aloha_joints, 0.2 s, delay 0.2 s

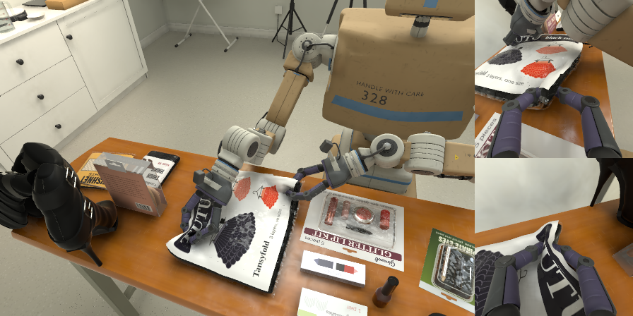R joints 52 14 -7 88 18 -75 96, 680 -411 34, 79 -28 -55, -36 -93 -4, 3, tips 0 -21 144, 0 -2 141. L joints 73 -11 -56 73 -44 -30 144, 483 -230 36, 34 -83 -45, -94 -32 -12, 1, tips 0 3 142, 0 -15 143. Torso joints 233. Camera 969 -143 595, -67 -30 -68, -36 93 -7
[1.267, -0.197, -0.983, 1.280, -0.764, -0.523, 2.513, 0.01, 0.000, 0.003, 0.142, 0.000, -0.015, 0.143, 0.915, 0.236, -0.118, 1.531, 0.308, -1.315, 1.678, 0.02, 0.000, -0.021, 0.144, 0.000, -0.002, 0.141, 0.233]

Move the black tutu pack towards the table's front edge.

[1.382, -0.198, -0.971, 1.298, -0.848, -0.508, 2.448, 0.00, 0.000, -0.009, 0.138, 0.000, 0.000, 0.138, 0.987, 0.237, -0.138, 1.559, 0.398, -1.384, 1.739, 0.00, 0.000, -0.009, 0.140, 0.000, -0.017, 0.134, 0.233]
